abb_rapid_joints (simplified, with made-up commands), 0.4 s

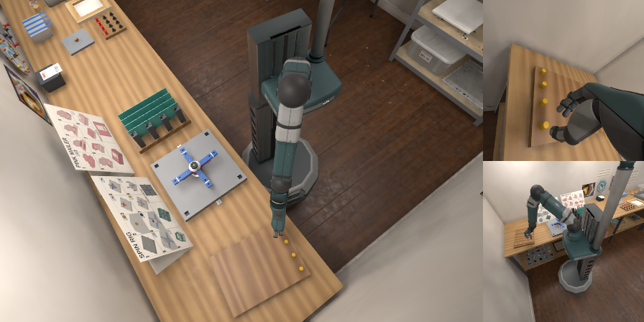R joints 34 44 114 -15 0, 515 -292 893, -1 0 -100, 83 -56 -1, 29, tips 16 25 124, 24 68 125, 7 69 125. Torso joints 720. Base. Camera 728 -453 2100, -41 10 -90, 40 91 -8
MoveAbsJ [34.3,44.4,114.4,-15.5,-0.1], v10, fine, tool0;
g_MoveTo 29.1;
Set_thumb [15.6,24.7,123.9];
Set_index [24.1,68.4,125.4];
Set_middle [6.5,69.1,125.0];
Set_torso [719.7];
Set_base [0.0,0.0,0.0];

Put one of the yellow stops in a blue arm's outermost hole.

MoveAbsJ [34.0,47.0,113.5,-17.4,-0.1], v50, fine, tool0;
Set_index [24.2,68.3,125.5];
Set_middle [6.5,69.4,125.0];
